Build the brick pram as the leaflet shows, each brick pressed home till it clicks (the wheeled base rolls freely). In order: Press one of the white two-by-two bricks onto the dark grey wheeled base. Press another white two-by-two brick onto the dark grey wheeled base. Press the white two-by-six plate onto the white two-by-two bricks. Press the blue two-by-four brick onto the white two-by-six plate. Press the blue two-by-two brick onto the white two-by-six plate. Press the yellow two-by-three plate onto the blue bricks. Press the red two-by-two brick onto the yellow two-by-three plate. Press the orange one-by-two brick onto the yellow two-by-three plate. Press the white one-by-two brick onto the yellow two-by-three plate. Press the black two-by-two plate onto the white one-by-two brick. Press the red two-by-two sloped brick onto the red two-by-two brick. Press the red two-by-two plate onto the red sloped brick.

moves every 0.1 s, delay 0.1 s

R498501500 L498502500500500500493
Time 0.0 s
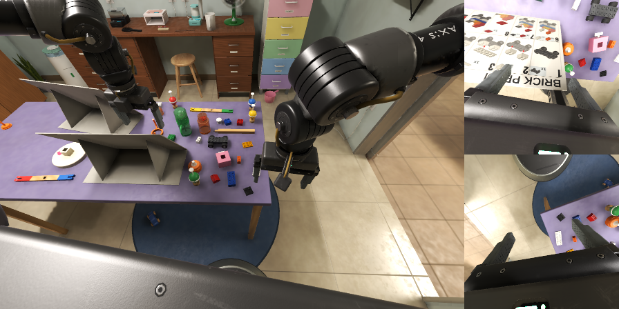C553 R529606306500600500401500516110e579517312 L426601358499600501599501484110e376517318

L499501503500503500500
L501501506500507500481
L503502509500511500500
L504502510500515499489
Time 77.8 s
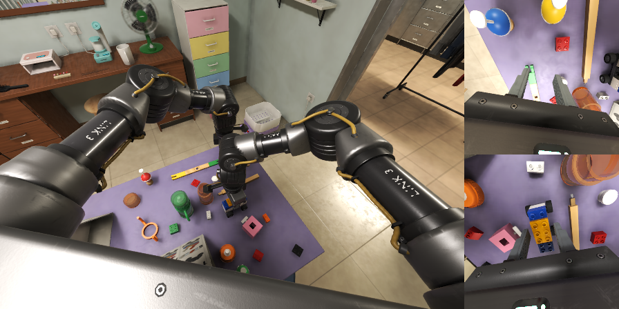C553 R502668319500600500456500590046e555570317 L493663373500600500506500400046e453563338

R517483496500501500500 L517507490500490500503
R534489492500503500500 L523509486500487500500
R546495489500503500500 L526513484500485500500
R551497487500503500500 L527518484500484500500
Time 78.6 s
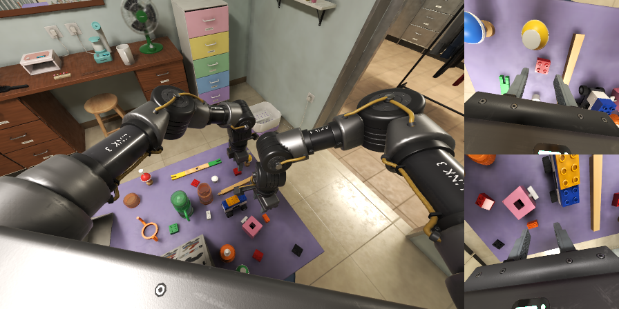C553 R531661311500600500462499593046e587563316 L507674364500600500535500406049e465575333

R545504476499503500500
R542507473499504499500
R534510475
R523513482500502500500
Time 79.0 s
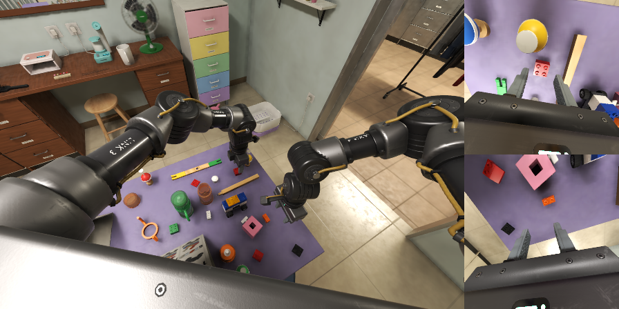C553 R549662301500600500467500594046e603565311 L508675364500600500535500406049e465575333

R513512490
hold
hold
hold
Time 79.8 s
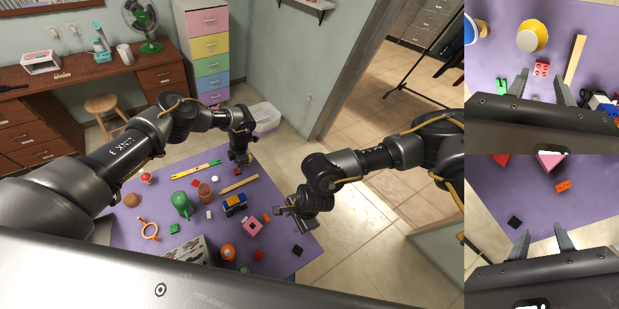C553 R554665298500600500468500595046e607568308 L507676364500600500536500407049e465576333

L499525499
L499523500
L500518500
L500512500
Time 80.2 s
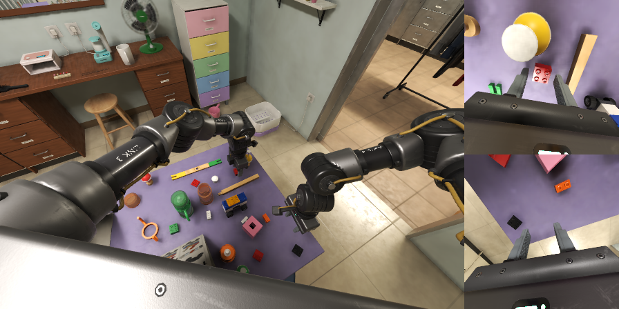C553 R554665298500600500468500595046e607568308 L507685363500600499536500407049e469583329

L500506501
hold
hold
L501501500500500500460
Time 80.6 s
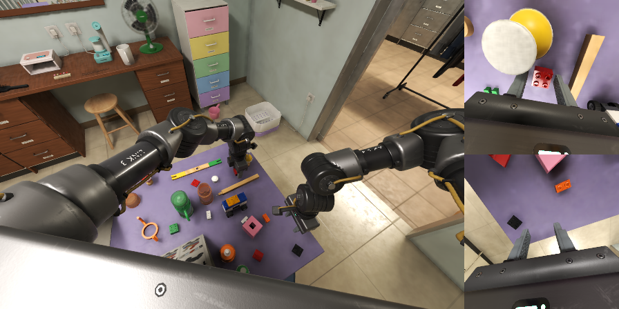C553 R554665298500600500468500595046e607568308 L507686363500600500536500407049e469584329

L501501500500500500460
L500501500500500500460
L500501501500500500469
L500501501
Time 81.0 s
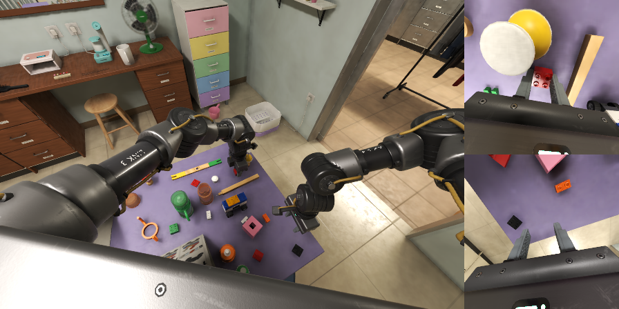C553 R554665298500600500468500595046e607568308 L507686363500600500536500407031e469584329

hold
hold
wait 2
L500488500
L500474499
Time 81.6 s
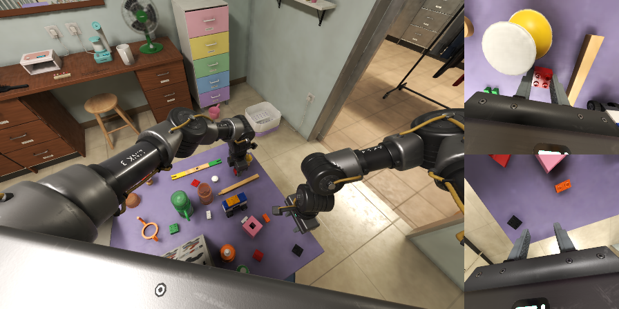C553 R554665298500600500468500595046e607568308 L507685363500600500536500407031e468583330

L500462493500499500500e477464518
L501459482e475463517
L503465467500498500500e475471513
L504475455499497500500e481482509
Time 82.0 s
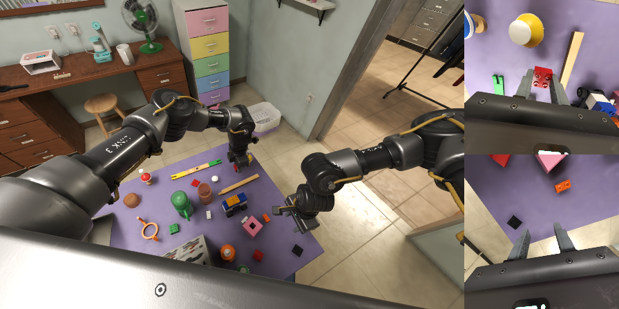C553 R554665298500600500468500595046e607568308 L508669356500600501537501407031e459571336

L505482448499497500500e486489505
L504484448499497500500e493492503
L505485448499497500500e498491502
L504487450499497500500e506489501
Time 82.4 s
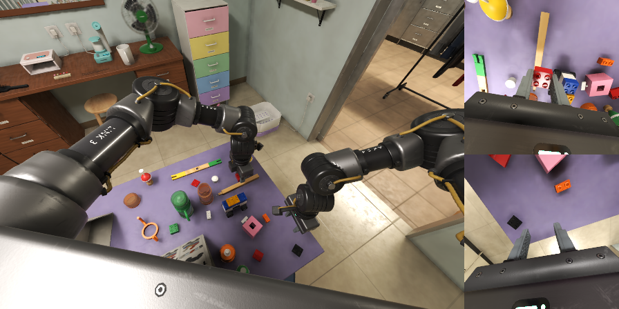C553 R554666298500600500468500595046e607568308 L510662338501600501541500409031e455568337

L503496461499498501500e509488500
L502505474e511496498
R500502500 L501508486499499500500e505500499
L500505496
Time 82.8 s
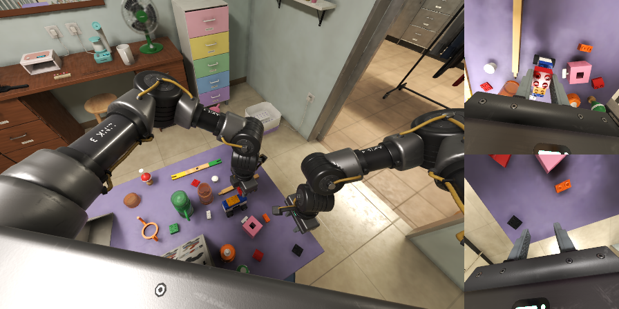C553 R554666298500600500468500595046e607568309 L511661324500600500543500410031e458566337

hold
L500501500500500500500
hold
L501505500
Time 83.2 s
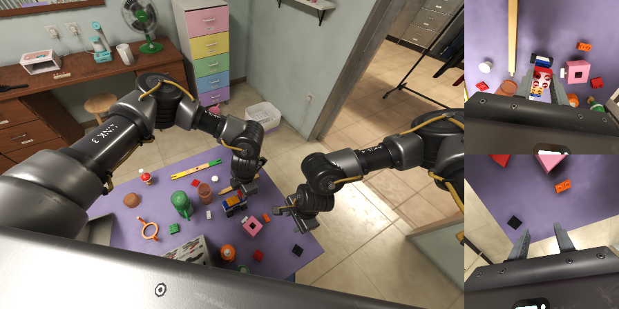C553 R554665298500600500468500595046e607568308 L511661323500600500544500410031e458566337

L500512501
L500515501
L500511501
L500506500
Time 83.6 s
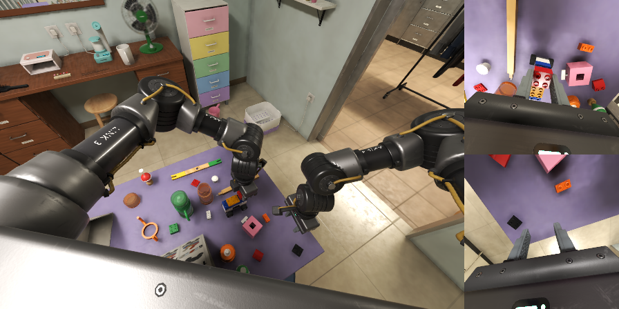C553 R554665298500600500468500595046e607568308 L511665324500600500544500410031e459569336

hold
hold
hold
L499501499
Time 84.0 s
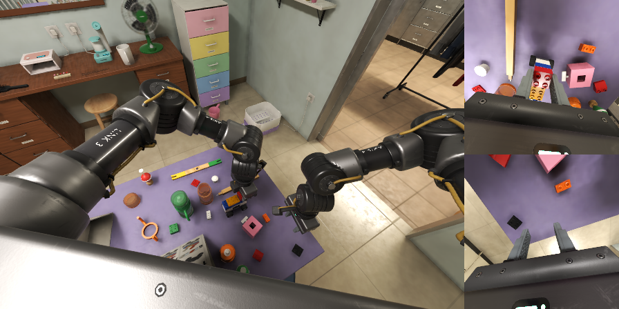C553 R554665298500600500468500595046e607568308 L511666324500600500544500410031e459570336

L498502499500500501500
hold
L500503499
L500505500
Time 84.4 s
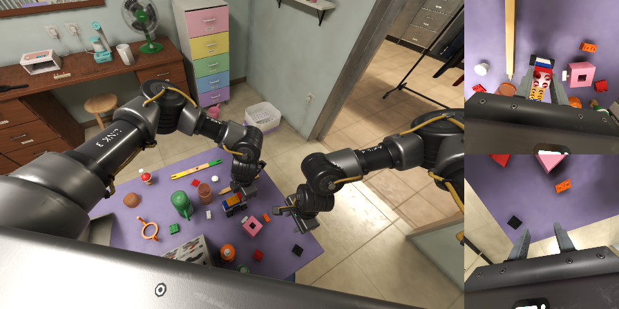C553 R554665298500600500468500595046e607568308 L510666323499600500544500410031e459570336

L500507500
L499508500
L499509500
L500508500
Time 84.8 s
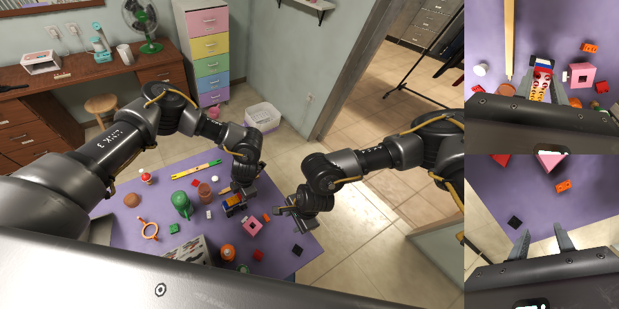C553 R554665298500600500468500595046e607568309 L511667324500600500544500410031e459571336

hold
L499505499
L499503499
L499502500
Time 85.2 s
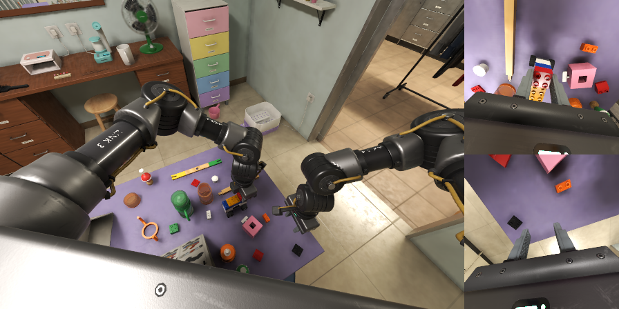C553 R554665298500600500468500595046e607568308 L510667323500600500544500410031e459571336

hold
L500502500
hold
hold
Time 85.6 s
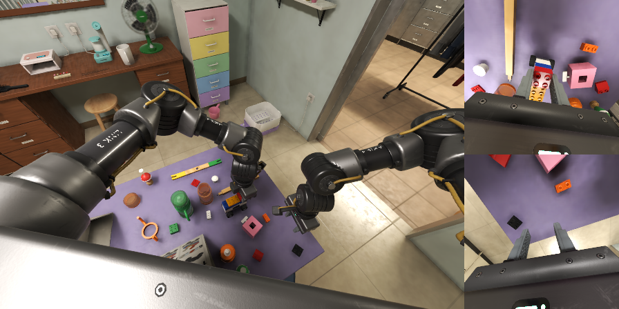C553 R554665298500600500468500595046e607568309 L510667324499600500544500410031e459571336

L500502500500500500515
hold
hold
hold
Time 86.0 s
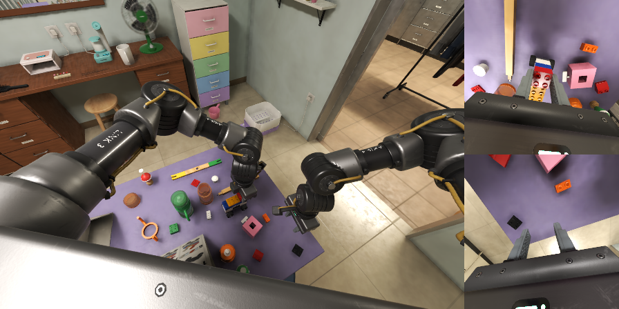C553 R554665298500600500468500595046e607568308 L510667324499600500544500410046e459571336

hold
hold
L500499500
L500489500500502500500
L498478500500504500500
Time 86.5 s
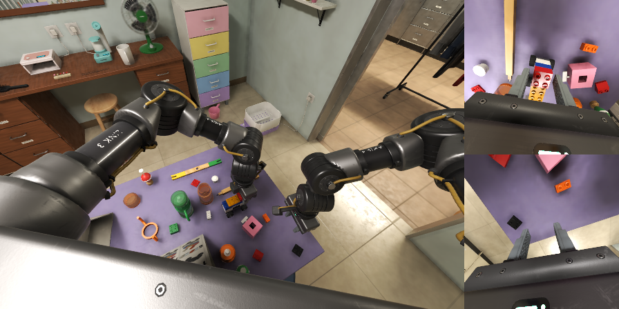C553 R554665298500600500468500595046e607568308 L510665323499600500543500410046e459570336

R492502504500498500500 L484473503500506500500
R483504508500496500503 L468476507500507500500
R471505514500493499500 L458485514500508500500e457476509
R464506518500492499500 L456495521500509500500
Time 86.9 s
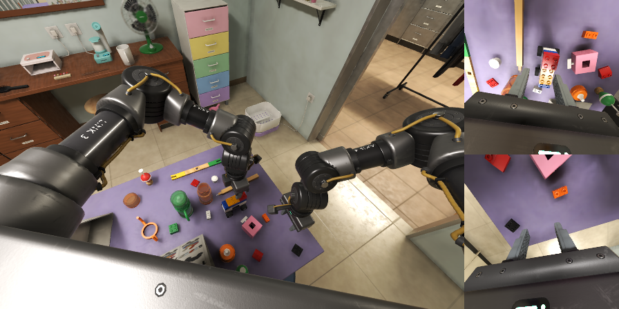C553 R548666301500600500463500593049e600569311 L499655327500600501534501406046e447561340

R463510519500492500500 L462504528499509500500
R468516516500492500500e467503509 L472510533499508500500
R479520510e477509504 L480514537500507500500
R491520505500498500500e489510500 L484516538500507500500
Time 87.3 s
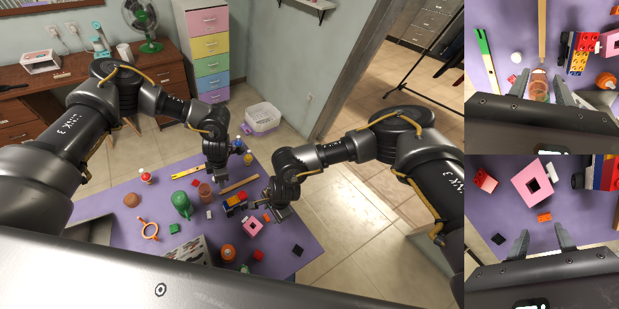C553 R536672307501600500453501588049e587572315 L487658339500600500522500403046e435560340

R498514501500499501500e498506499 L484517538500507500500
L483516539501507500500
R500502500 L485514534501506500500
L488511527501505500500
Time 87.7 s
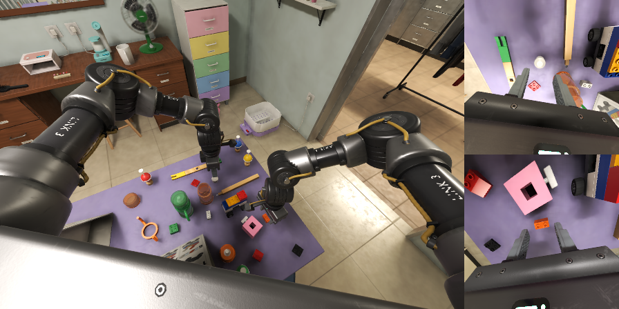C553 R535675307500600500453500588049e586575314 L480664355500600500513500401046e432563339

L494507516
hold
hold
L500501499500500500500
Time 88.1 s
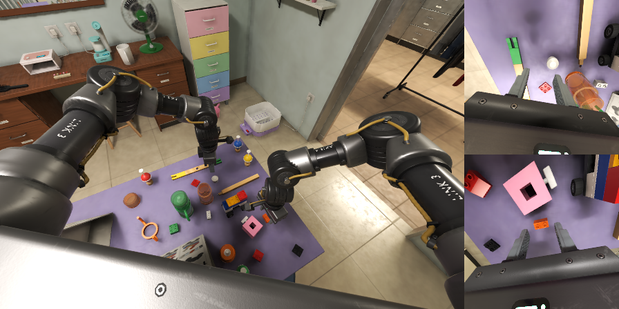C553 R535675307500600500453500588049e586575314 L479666359500600500510500401046e432563339

hold
hold
R500510500
R501520499
R501525499
